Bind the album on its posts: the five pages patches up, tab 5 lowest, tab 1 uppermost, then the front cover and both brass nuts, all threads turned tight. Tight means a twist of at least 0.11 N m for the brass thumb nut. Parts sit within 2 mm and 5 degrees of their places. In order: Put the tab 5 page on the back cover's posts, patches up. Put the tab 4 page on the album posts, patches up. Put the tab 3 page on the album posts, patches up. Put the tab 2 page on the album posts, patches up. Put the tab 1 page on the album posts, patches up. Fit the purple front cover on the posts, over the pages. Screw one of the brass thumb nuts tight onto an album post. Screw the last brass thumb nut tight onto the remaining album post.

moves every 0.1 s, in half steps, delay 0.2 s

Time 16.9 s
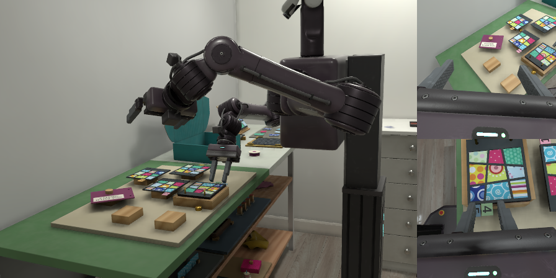C512 R504608596474577441408499540036e568568693 L466542503450549572587523544110e574533463

R481470593493504504500
R478488604493504504500
R476496607493504504500
R476498605493504504500
R478498604493504504500
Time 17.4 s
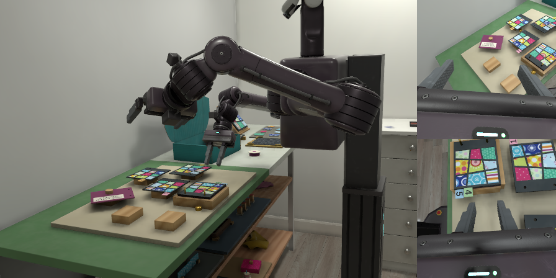C512 R499600618470573438410500543036e581561703 L466542503450549572587524544110e574533463

R476498607493504504500
R476500607493504504500
R477502602493506504500
R482516589495504503500
R486532571497502503500
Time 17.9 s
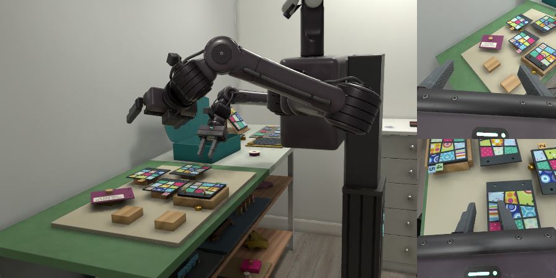C512 R492600648465567434411500547036e590557707 L466542503450549572587523544110e574533463

R490540546499502502500
R496540519498502500500
R501524504
hold
hold
